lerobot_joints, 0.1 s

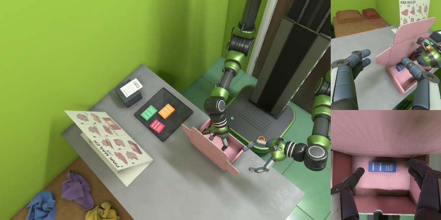R joints -18 12 80 35 -65 84, 608 -14 88, 44 -1 -90, 10 -99 6, 99, tips 0 -58 146, 12 58 147, -12 59 147. L joints 16 5 99 71 -99 31, 601 168 252, 72 -51 -47, -57 -82 0, 68, tips 0 44 145, 12 -42 147, -12 -42 147. Torso joints 758. Base. Camera 948 182 1304, -24 -37 -90, -68 72 -12
{"right_j1.pos": -17.5, "right_j2.pos": 11.5, "right_j3.pos": 80.5, "right_j4.pos": 35.2, "right_j5.pos": -64.7, "right_j6.pos": 84.1, "right_grip.pos": 79, "right_thumb_x.pos": 0.0, "right_thumb_y.pos": -58.2, "right_thumb_z.pos": 145.6, "right_index_x.pos": 11.5, "right_index_y.pos": 57.6, "right_index_z.pos": 147.0, "right_middle_x.pos": -11.5, "right_middle_y.pos": 59.0, "right_middle_z.pos": 147.0, "left_j1.pos": 16.5, "left_j2.pos": 5.4, "left_j3.pos": 98.9, "left_j4.pos": 70.7, "left_j5.pos": -99.4, "left_j6.pos": 30.5, "left_grip.pos": 54, "left_thumb_x.pos": 0.0, "left_thumb_y.pos": 43.5, "left_thumb_z.pos": 145.3, "left_index_x.pos": 11.5, "left_index_y.pos": -41.9, "left_index_z.pos": 146.8, "left_middle_x.pos": -11.5, "left_middle_y.pos": -42.1, "left_middle_z.pos": 146.8, "t1.pos": 757.6, "forward.pos": 0.0, "left.pos": 0.0, "turn_left.pos": 0.0}

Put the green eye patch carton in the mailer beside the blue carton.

{"right_j1.pos": -11.1, "right_j2.pos": 6.0, "right_j3.pos": 91.8, "right_j4.pos": 36.3, "right_j5.pos": -73.2, "right_j6.pos": 82.3, "right_grip.pos": 75, "right_thumb_x.pos": 0.0, "right_thumb_y.pos": -57.0, "right_thumb_z.pos": 145.7, "right_index_x.pos": 11.5, "right_index_y.pos": 56.4, "right_index_z.pos": 146.9, "right_middle_x.pos": -11.5, "right_middle_y.pos": 56.7, "right_middle_z.pos": 147.4, "left_j1.pos": 16.4, "left_j2.pos": 5.4, "left_j3.pos": 98.9, "left_j4.pos": 70.7, "left_j5.pos": -99.4, "left_j6.pos": 30.6, "left_grip.pos": 54, "left_thumb_x.pos": 0.0, "left_thumb_y.pos": 43.8, "left_thumb_z.pos": 145.3, "left_index_x.pos": 11.5, "left_index_y.pos": -41.5, "left_index_z.pos": 146.8, "left_middle_x.pos": -11.5, "left_middle_y.pos": -41.7, "left_middle_z.pos": 146.8, "t1.pos": 757.5, "forward.pos": -0.1, "left.pos": 0.0, "turn_left.pos": 0.0}
